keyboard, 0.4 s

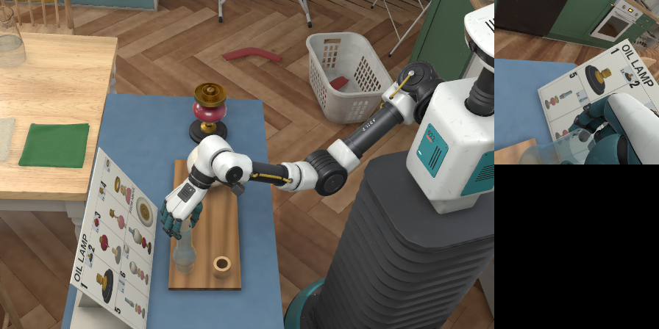R -51 1145 834, 0 100 0, -71 0 -70, 32, tips 15 26 124, 21 72 126, 4 73 126, -12 66 122, -28 67 109. Base. Camera 2121, 7 73 68, 100 -9 0

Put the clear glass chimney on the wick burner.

> d3 r40 w63 e10 x15 thumb 0 -2 2 index 1 1 1 middle -1 1 0
